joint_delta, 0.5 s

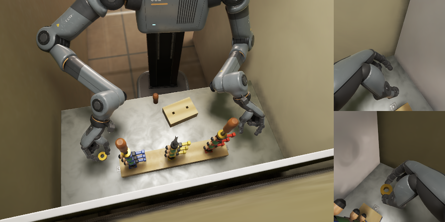R joints 19 63 -38 118 18 -83 135, 586 -315 169, 45 23 -86, 29 -95 -10, 14, tips 16 24 123, 25 64 125, 6 45 64, -13 42 57. L joints 1 30 -26 121 -18 -91 132, 543 279 167, 66 -16 -73, -9 -99 14, 29, tips 17 -15 123, 26 -78 125, 6 -43 75, -13 -40 66. Torso joints 615. Camera 770 -117 949, -40 8 -91, 10 99 4

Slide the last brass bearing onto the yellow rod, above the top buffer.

R546491499644531412467486t503515496i499485494m500500500r500499500 L499500500499500502501500t500500500i500500500m500500500r500500500 T501
